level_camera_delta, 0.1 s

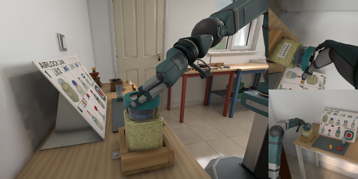R 14 105 297, -71 65 26, -35 0 -94, 65, tips 14 -10 123, 15 98 125, 6 43 74. Camera 267, -1 28 96, 100 4 0

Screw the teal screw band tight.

R500500500495507488483t502510504i501491503m500500498
